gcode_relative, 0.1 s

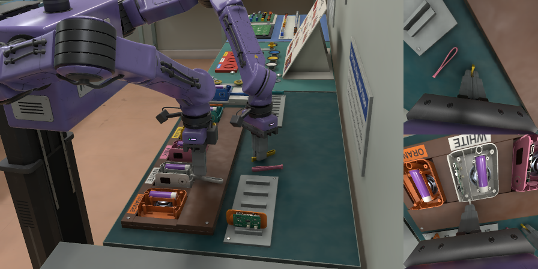R 406 -65 58, 0 -1 -100, -9 100 -1, 0. L 518 113 15, 0 0 -100, -76 65 0, 4. Base. Camera 723 -953 618, -29 85 -44, 95 30 -6

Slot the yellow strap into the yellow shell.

T1 G91 G1 X0.1 Y0.0 Z-1.5 A0.0 B0.0 C0.0 S0.2
T2 G91 G1 X0.3 Y0.1 Z7.1 A0.0 B0.0 C0.0 S0.0
